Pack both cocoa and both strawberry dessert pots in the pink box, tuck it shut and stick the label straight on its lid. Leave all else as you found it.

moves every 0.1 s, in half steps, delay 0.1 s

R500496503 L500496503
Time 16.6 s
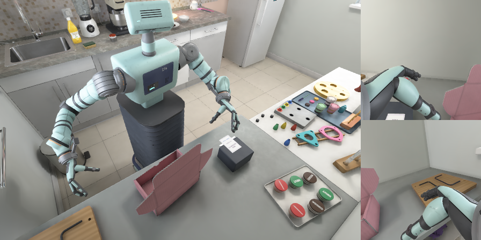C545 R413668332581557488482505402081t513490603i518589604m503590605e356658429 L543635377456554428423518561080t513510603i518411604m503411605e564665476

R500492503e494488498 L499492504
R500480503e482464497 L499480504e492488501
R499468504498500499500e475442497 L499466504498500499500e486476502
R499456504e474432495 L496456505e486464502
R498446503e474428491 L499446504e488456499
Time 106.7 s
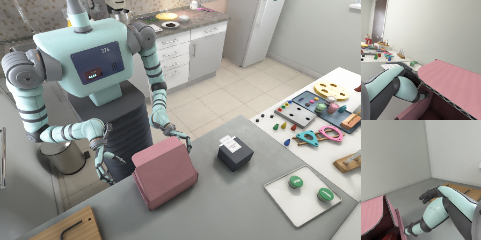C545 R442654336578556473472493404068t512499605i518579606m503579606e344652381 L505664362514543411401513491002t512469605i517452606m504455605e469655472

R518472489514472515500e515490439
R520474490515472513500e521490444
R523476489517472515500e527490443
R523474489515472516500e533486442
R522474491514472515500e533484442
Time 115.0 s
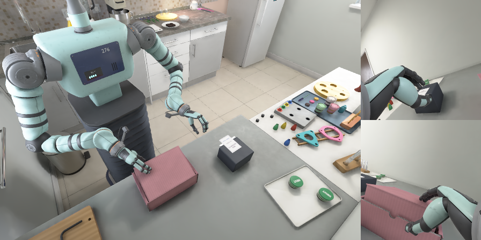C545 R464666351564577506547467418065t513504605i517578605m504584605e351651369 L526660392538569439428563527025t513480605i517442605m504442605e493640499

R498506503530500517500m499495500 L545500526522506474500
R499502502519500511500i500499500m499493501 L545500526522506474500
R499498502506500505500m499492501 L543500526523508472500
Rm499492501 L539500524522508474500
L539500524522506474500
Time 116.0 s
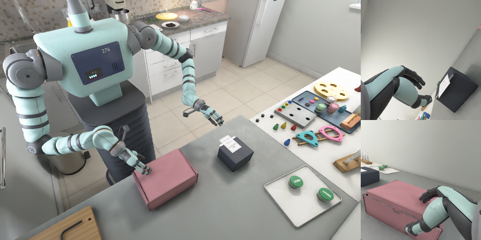C545 R464668352555581519549486414064t513503605i518577605m504580605e355651365 L547662404562566458461572557025t513480605i517442605m504442605e507623506

hold
Rm498495500 L497496500
hold
hold
Rm499496501
Rm499497501
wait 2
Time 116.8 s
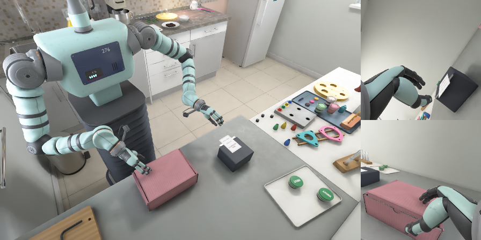C545 R464667352555581519549486414063t513503605i518577605m503578606e355651365 L546662404562567458461572557025t513480605i517442605m504442605e508623506

R497502500m500498500 L498496499
R497504500
R497504500
R498504499m500499500 L497496500
R500506500
R499506502
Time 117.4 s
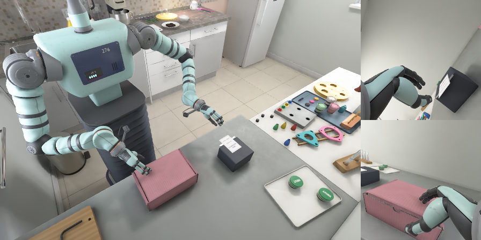C545 R464668352555581519549486414063t513503605i518577605m504578606e355651365 L546662404562567458461572557025t513480605i517442605m504442605e508623505

R497506500m499500500
R498506499
R500504500m499500500
R498504499
R498506499m499501500
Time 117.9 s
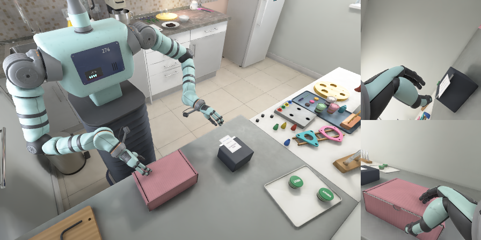C545 R464670352555581519549486414063t513503605i518577605m503578605e354651366 L546662404562567458461572557025t513480605i517442605m504442605e508623506

R498506499
R498504499
R498506499m499501500
R498506499
Rm498501501
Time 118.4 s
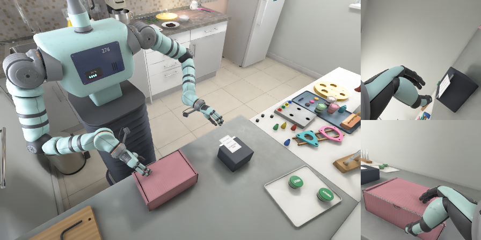C545 R464671352556581518549486414063t513503605i518577605m504579604e354651366 L546662404562566458461572557025t513480605i517442605m504442605e508623506

hold
hold
R501486496
R500466490503500502500t500502500i500496500m498497501
R499450474505502504500t500508500i500491500m500490500e512490469
R496446458508502506500t500512500i500487500m501488500
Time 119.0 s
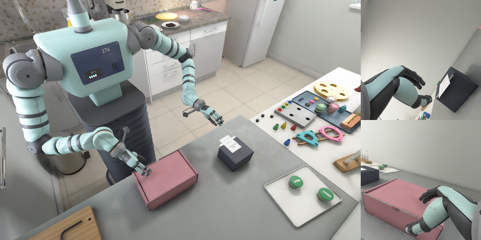C545 R464668351555581519549487414062t513503605i518576605m503579605e355651365 L546662404562567458461572557025t513480605i517442605m504442605e508623506

R493458435510504510500t500511500i500487500m501488500
R490474418511506513500t500510500i500488500m500488500
R489476417515506513500t500510500i500488500m500488500
R488472425517508515500t500510500i500495500m500488500
R492474440515506511500t500506500i500495500m500494500
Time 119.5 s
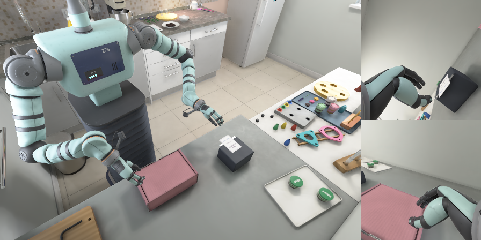C545 R462658333548584526546501411028t513518605i518557605m503560606e359645351 L546662404562567458461572557025t513480605i517442605m504442605e507623505

R496480458511504508500t500504500m500496500
R497488478t500502499m500498499
Rt500509497i500494498m500495498
R499496502t500502499i500498499m500499499
Rt500505499i500497499m500498500
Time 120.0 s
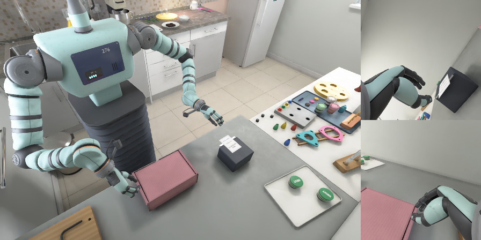C545 R461655323543585531543511410012t513527604i518551605m503552605e363640344 L546662404562567458461572557025t513480605i517442605m504442605e507623506

Rt500508498i500495499m500498500 L498500499
Rm500497499 L502518494
Rt499495502i500505502m500502501 L507534488500500497500
Ri500507502 L513538475
Rm500503501 L519534464499500502500
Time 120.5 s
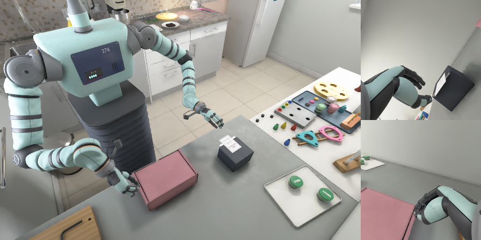C545 R461655323543585531543511410002t513534602i518547604m503549604e363640344 L548666402562566458462573557025t513480605i517442605m504442605e506626503

L523522462e512516457
L522512464e515508459
L520506470
L515500476
L507498488
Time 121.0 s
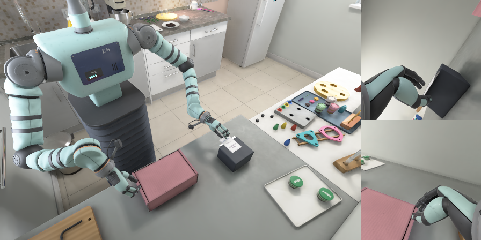C545 R461655323543585531543511410013t512527605i518552606m503552605e363640344 L554673392562566458461573557025t513480605i517442605m504442605e508631492

L500498497
hold
Lt500496500i500502500m500503500
Lt500494500i500505500m500505500
Lm500505500
Lt500495500i500505500m500506500
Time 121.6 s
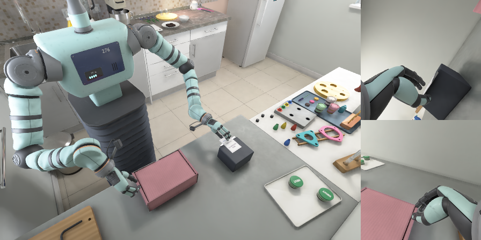C545 R461655323543585531543511410013t512527605i518552606m503552605e363640344 L555673391562566458461573557020t513477605i517444605m504444605e509632490

Lt500495500i500505500m500505500
Lt500495500i500505500m500506500
Lt500495500i500505500m500506500
Lt499495500i500505500m500506500
Lt499495500i500501500m500506500
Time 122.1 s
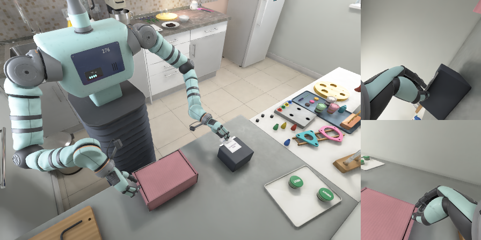C545 R461655323543585531543511410013t512527605i518552606m503552605e363640344 L555673391562566458461573557005t513470605i517451606m504453606e509632490

Lt500497499i500502499m500502499
Lt501493497i500505498m500503497
Lt502489495i500507497m500505496
Lt501491496i500507497
Lm500506497
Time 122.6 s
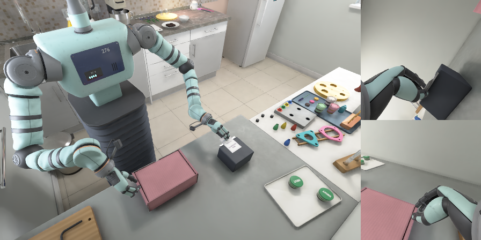C545 R461655323543585531543511410013t512527605i518552606m503552605e363640344 L555673391562566458462573557000t513465603i518453605m503453606e509631490

L499500502t501494498
Li499507498
hold
hold
L496482505502500501500
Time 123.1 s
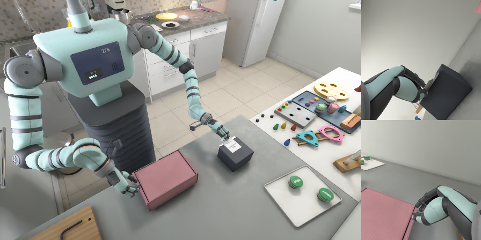C545 R461655323543585531543511410013t512527605i518552606m503552605e363640344 L555673391562566458462573557000t513465603i518453605m503454605e509631490

L493462510
L491446513
L491440513
L490440510e519468519
L486440505
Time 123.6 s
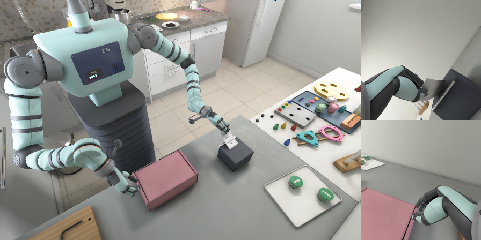C545 R461654323543585531543511410013t512527605i518552606m503552605e363640344 L554661393562567458461572557000t514465603i517455605m503456604e511627495

L469444492501502498500
L445452477501504496500
L425468460500504493500
L413484446500504490500e483544453
L409498441500504490500e478550442
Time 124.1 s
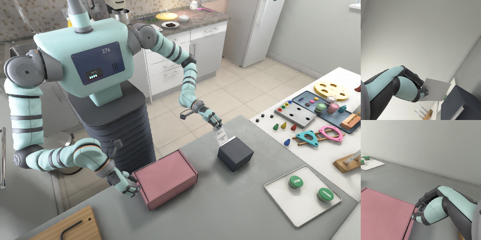C545 R461655323543585531543511410013t512527605i518552606m503552605e363640344 L538650385564564457466573559000t514465603i517455605m503456604e511629491

L410504437500504493500e470552436
L412508438500504493500e465550432
L412508438500506490500e463544433
L412508438501508488500e463538433
L411504439502508487500e464530431
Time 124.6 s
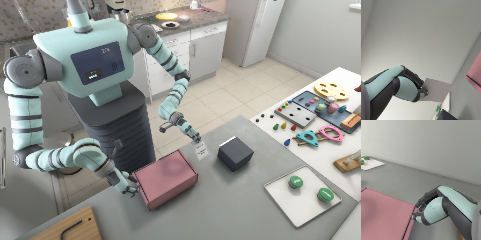C545 R461655323543585531543511410013t512527605i518552606m503552605e363640344 L516652368567559455475575561000t514465603i517455605m503456604e503640476

L410496444502510484500e467522434
L410488444503512480500e471514434
L413486443504512481500t499494498i500506498m501502499e470510433
L417490447505510484500e466506435
L434500459504506488500e471504449
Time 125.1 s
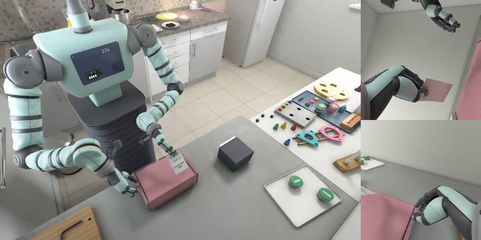C545 R461655323543585531543511410013t512527605i518552606m503552605e363640344 L491650352572549450493576565000t513465604i518455605m504456604e493646457

L453510473502504491500
L477508488501504496500
hold
Lt499494498i499504498
Lt499496499i499503499m499502500
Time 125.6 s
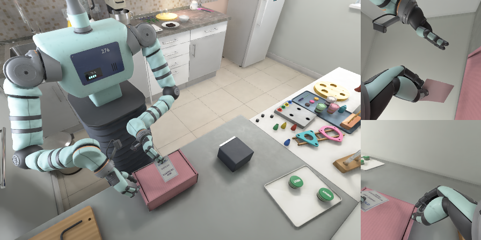C545 R461655323543585531543511410013t512527605i518552606m503552605e363640344 L482652346573545449500575566000t513465604i518456605m504456604e488647449

hold
hold
hold
L502498504
hold
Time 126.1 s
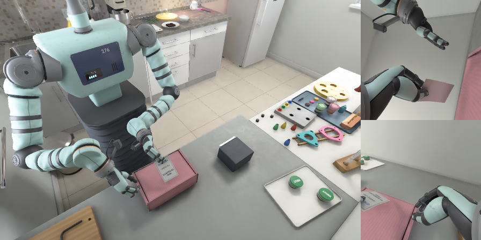C545 R461655323543585531543511410013t512527605i518552606m503552605e363640344 L483652346573545449500575566000t513465604i517455605m503456605e488647449

L500498503
hold
hold
L499500502495498506500
L499502504492494511500
L499504504487490515500
